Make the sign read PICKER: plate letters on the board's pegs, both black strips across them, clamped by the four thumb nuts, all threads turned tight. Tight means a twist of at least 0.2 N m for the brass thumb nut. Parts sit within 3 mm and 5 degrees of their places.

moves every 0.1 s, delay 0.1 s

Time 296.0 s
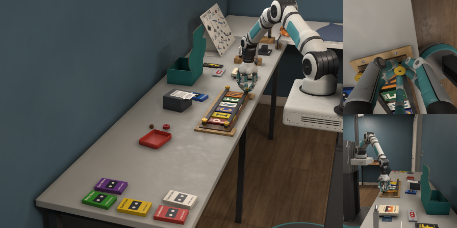C524 R607755891500600500501500400024t500481647i518494647m512516647r488517646l481494647e630632811

R500499498500521500500t500502498i497501498m498497498r500499499l503501498
R501500498500541500500t500507496i490503495m494491495r504494496l510503495
R501499499501550500500t500513494i484506491m489486492r507488492l516505492
R500499499501551500500t500515492i481507488m488484489r510485490l519506489
R500499498500552501500t500514493
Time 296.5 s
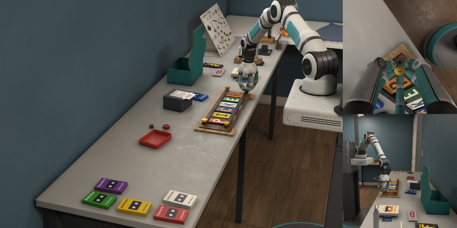C524 R607755890501600501437501423021t500482646i517495647m511515647r489515646l483494646e630632811

R500498498500552501500l518506490
R500498499500552500500i482506490m488485490
R500498499500552500500
R500498499500552500500
R500499499500552500500
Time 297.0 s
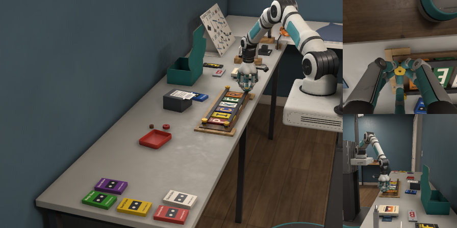C524 R607755890500600500400500500020t500483647i517495647m511515646r489515646l483494646e630632811

R500499499501551500500
R500498499501551500500
R500499499501552501500i481505489l518507490
R500499499500552501500
R501498499500552501500
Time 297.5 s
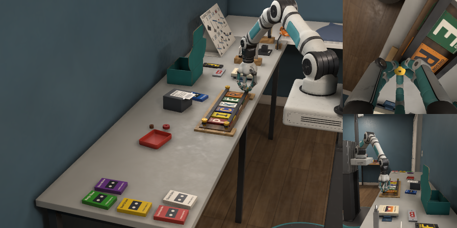C524 R607755890500600500444500583020t500483647i517495647m511515646r489515646l483494647e630632811

R501499499500552500500
R501499499501552500500
R501499499501552500500
R501499499500552500500
R501499499500551500500
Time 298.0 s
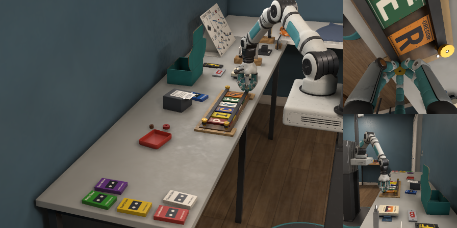C524 R607755890501600500538500592020t500483646i517495647m512515647r489515646l483494647e630632811

R501499499501551500500
R501499499501552500500
R501499499500552501500i481504489m487486490
R501499499500552501500
R501499499500552500500
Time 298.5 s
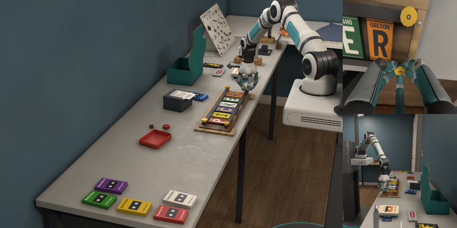C524 R607755890500600500598500520020t500483647i517495647m511515647r489515646l483494647e630632811

R501499498501552500500
R501499498501552500500t500512494i483504490m488487491r509487491l516506491
R501499498500551500500t500506497i492502496m495494496r504494496l507503496
R501499498500551500500t500500499i499500500m500499500r500500501l500500501
R501499498500538500500t500499500i501500500m500501500r500501500l499500500
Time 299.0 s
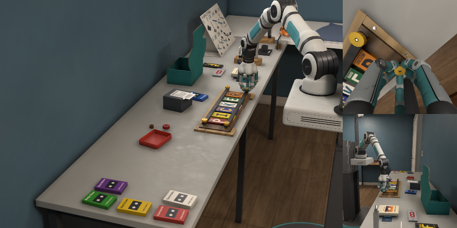C524 R607755890500600500572500430021t500482647i517494647m512515647r489515646l482494647e630632811

R501499499500517500500m500501500r499501500
R500499499500504500500t500500499i500500499l499500499
Rt500499499i501500499m501502499r499501499l499500499
Rt500495499i506498499m503505499r497504499l495498499
R501499499500498500500t500494500i507498499r497504500
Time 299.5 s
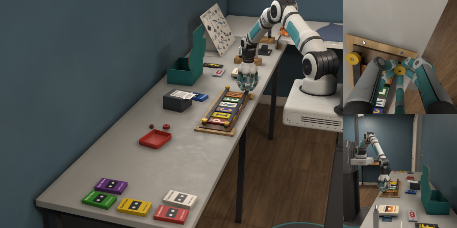C524 R607755890500600500552500414027t500479646i520493646m513518646r488517646l480493646e630632811

R500499499500486500500t500496500i505499500m502503500l496499500
R500499499500472500500i502500500m500501500r499501501
R500498499500460500500
R500498499500453500500i499500500
R500498499500450500500
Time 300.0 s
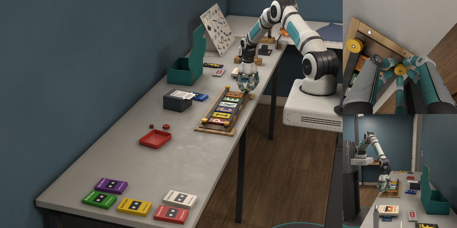C524 R607755890500600500585500448035t500475646i525492646m515521646r485520646l476492646e630632811

R501499499500449500500
R501499499500448500500
R501499499500448500500
R500499499500449500500
R500498499500449500500
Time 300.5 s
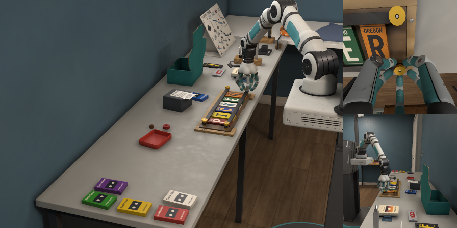C524 R607755890500600500591499541035t500475646i524492646m515521646r485520646l476492646e630632811

R501498499500448500500
R501499499500448500500
R501499499500449500500
R500499499500449500500
R500499499500448500500
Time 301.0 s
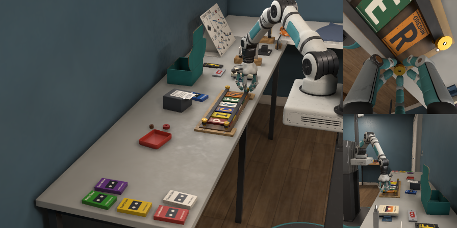C524 R607755890500600500518500598035t500475646i524492646m515521646r485520646l476492646e630632811

R500499499500448500500
R501498499500449500500
R501498498500449500500
R501499498500449500500
R500499499500448499500
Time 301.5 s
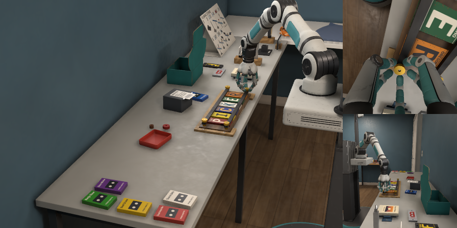C524 R607755890500600500422500562035t500475646i524492646m515521646r485520646l476492646e630632811

R500499499500448499500
R500499499500449500500
R501499499500449500500
R501498499500449500500
R501498499500448500500
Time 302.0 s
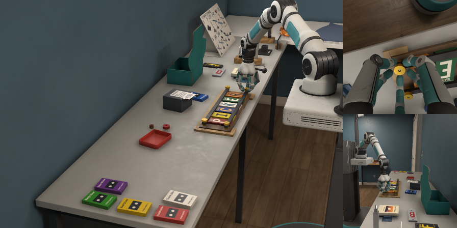C524 R607755890500600500402500480035t500475646i524492646m515521646r485520646l476492646e630632811

R500498499500448500500
R500499499500449500500
R501499498500449500500
R501499498500448500500
R501498499500452500500t500501500m500499500r501499500l501500500
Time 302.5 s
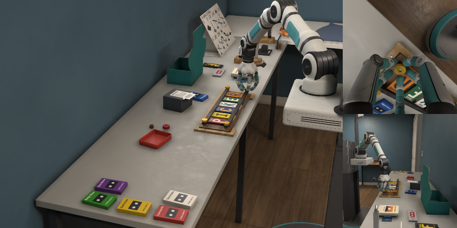C524 R607755890500600500462500407035t500475646i524492646m515521646r485520646l476492646e630632811

R500499499500470500500t500504500i496501500m498497500r503496500l504501500
R500499499500488500500
R500499499501496501500t500504500m498497500r503496500l504501500
R501498499501498501500t500504500i496502500m497496500r503496500l504502500
R501498499500499500500t500504500i501500500r503496500l504502500
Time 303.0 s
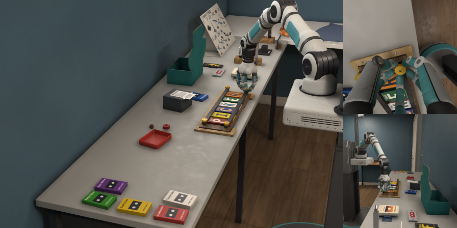C524 R607755890500600500500500400026t500479646i521493646m513518646r488516647l480493646e630632811

R500499499500502500500t500504500i501500500m497496500r502498500l504502500
R500499499500521500500t500501499i498501499m499499499r502498498l502500499
R501499499500541500500t500505497i490503496m495493496r505492495l507502496
R501500499500550500500t500510494i484505492m490488491r509486491l514504492
R501499499500551500500t500512493i482506490m488486489r510484489l517505489
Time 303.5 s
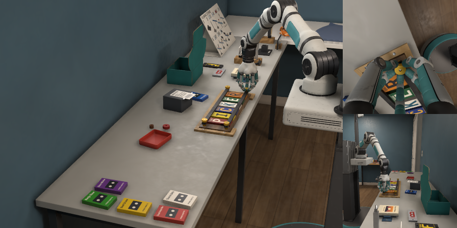C524 R607755890500600500461500408021t500481646i519494646m512515646r490515647l482495646e630632811

R501498499500552500500l517504490
R501498499500552500500i484505491m488487491
R501498498500552500500
R500498498500552500500m489488491
R500498498500552500500
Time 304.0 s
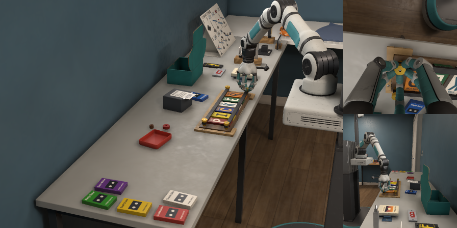C524 R607755890500600500402500481020t500482646i518494646m511514646r490513646l483495646e630632811

R500498498501551500500
R500498498501551500500
R500498498500552501500
R500498498500552501500t500512494i484504491m489488491r512487490
R500498498500552500500
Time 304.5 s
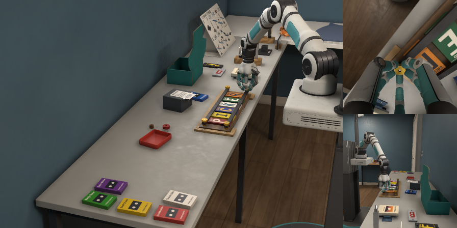C524 R607755891500600500429500571019t500482646i518495646m511514646r489513646l483495646e630632811

R500498498500552500500
R500498498500552500500
R500498498500552501500
R499498499500551501500m488488491r511486490l517502491
R499498499500551500500
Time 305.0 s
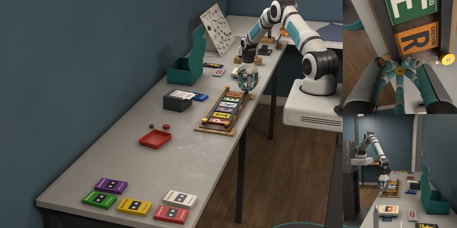C524 R607755890500600500519500598020t500482646i518494646m511515646r490514646l483495646e630632811

R499498499500552500500
R499498499501552500500
R500498499501552500500
R500498499500552501500i484503492l517503490
R500498499500552501500
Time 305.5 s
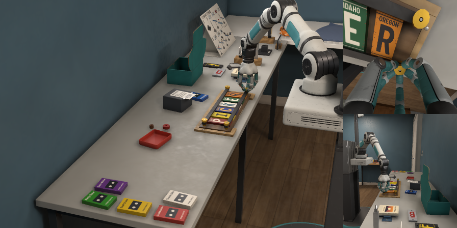C524 R607755890500600500592500539020t500482646i518495646m511515646r489514646l483495646e630632811

R500498499500552500500
R500498499501551500500
R500498499501551500500t500511494i485502492m489489491r511488491l516503491
R500498499500552500500t500505498i493501497m495495497r505494497l507501497
R500498499500552500500t500499500i500501500m500500501r499500500l500500501
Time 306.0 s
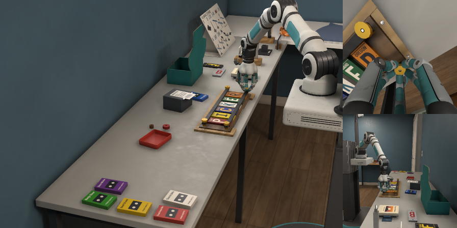C524 R607755890500600500584500445020t500482646i518494646m511515646r490514646l483495646e630632811

R500499499500538500500i501500500m500501500l499500500
R500499499500517500500r500500499
Rt500499499i501500499m500501499r500500499l500499499
R501499499t500498499i502499499m500501499r499501499l499499499
Rt500496500i504499500m502503500r498503500l497498500
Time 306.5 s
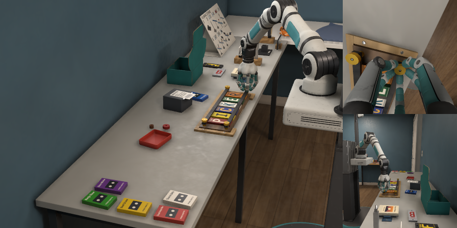C524 R606755890500600500552500414024t500480646i520494646m512517646r488516647l481494646e630632811

Rt500497500i503499500m502503499l496498499
R501499499500499500500i501499500m501502500r498502500l497499500
R501499499500488500500t500499500i500499500m501501500r498502500
R501499499500474500500t500499501r499502500
R500498499501461500500i501500501m501501501
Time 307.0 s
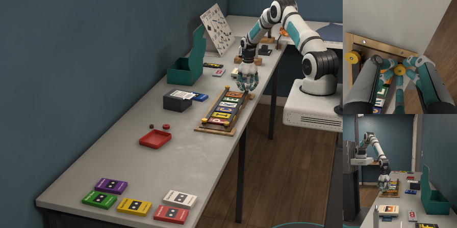C524 R607755890500600500567500426032t500476646i523492646m514519646r486519646l477493646e630632811

R500498499501453501500t500499501
R501499499500449500500
R501499499500448500500
R500499499500449500500
R501498499500449500500
